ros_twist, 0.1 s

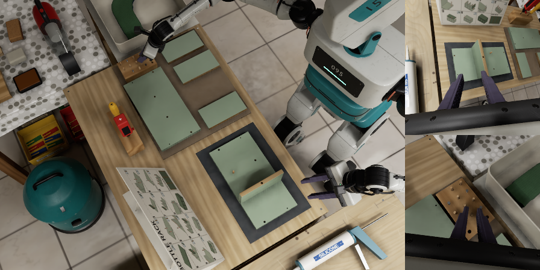R 509 -676 70, 27 -42 -87, -84 -54 0, 20. L 467 205 244, 33 -47 -82, -24 -88 40, 44. Base. Camera 937 314 1628, -22 -32 -92, -75 66 -5

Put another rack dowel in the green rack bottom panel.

right_twist: {linear: {x: -0.005, y: 0.002, z: -0.011}, angular: {x: 0.00, y: 0.00, z: 0.00}}
right_gripper: {position: 0.020}
left_twist: {linear: {x: 0.000, y: 0.000, z: 0.000}, angular: {x: 0.00, y: 0.00, z: 0.00}}
left_gripper: {position: 0.044}
cmd_vel: {linear: {x: 0.000, y: 0.000}, angular: {z: 0.00}}
